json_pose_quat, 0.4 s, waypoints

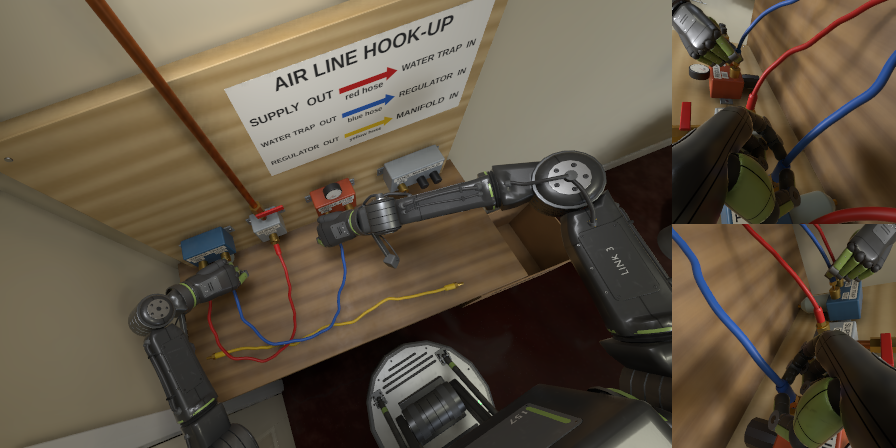R 591 26 128, 52 -12 -85, 13 99 -6, 3, tips 18 34 106, 18 58 108, 6 45 62, -10 43 56, -22 42 51. L 628 313 129, 55 -6 -83, 18 98 5, 3, tips 18 -34 107, 20 -58 107, 6 -46 63, -10 -43 56, -22 -42 51. Base. Camera 287 105 854, 40 -12 -91, -49 -86 -11
{"right": {"position": [0.591, 0.026, 0.128], "rotation": [0.273, 0.052, 0.959, -0.049], "gripper": 0.003, "thumb": [0.018, 0.034, 0.106], "index": [0.018, 0.058, 0.108], "middle": [0.006, 0.045, 0.062], "ring": [-0.010, 0.043, 0.056], "little": [-0.022, 0.042, 0.051]}, "left": {"position": [0.628, 0.313, 0.129], "rotation": [0.291, 0.096, 0.952, -0.001], "gripper": 0.003, "thumb": [0.018, -0.034, 0.107], "index": [0.020, -0.058, 0.107], "middle": [0.006, -0.046, 0.063], "ring": [-0.010, -0.043, 0.056], "little": [-0.022, -0.042, 0.051]}, "base": [0.000, 0.000, 0.000]}

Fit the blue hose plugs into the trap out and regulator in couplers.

{"right": {"position": [0.598, 0.023, 0.127], "rotation": [0.273, 0.055, 0.959, -0.049], "gripper": 0.000, "thumb": [0.020, 0.050, 0.098], "index": [0.022, 0.043, 0.098], "middle": [0.007, 0.045, 0.062]}, "left": {"position": [0.635, 0.311, 0.128], "rotation": [0.292, 0.095, 0.952, -0.001], "gripper": 0.000, "thumb": [0.019, -0.049, 0.099], "index": [0.021, -0.043, 0.098], "middle": [0.007, -0.045, 0.062], "little": [-0.021, -0.041, 0.051]}}
